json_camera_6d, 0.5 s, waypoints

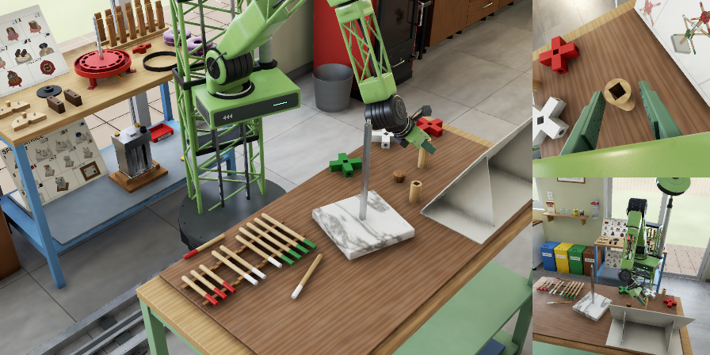R 481 -94 1943, 64 35 69, 50 49 -71, 50. Base. Camera 1972, -4 -81 -58
{"arm": {"position": [0.481, -0.094, 1.943], "rotation": [0.585, -0.800, -0.133, 0.504, 0.487, -0.713], "gripper": 0.050}, "base": [0.000, 0.000, 0.000]}

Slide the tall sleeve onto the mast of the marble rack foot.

{"arm": {"position": [0.486, -0.085, 1.952], "rotation": [0.586, -0.799, -0.133, 0.503, 0.488, -0.714], "gripper": 0.050}, "base": [0.000, 0.000, 0.000]}
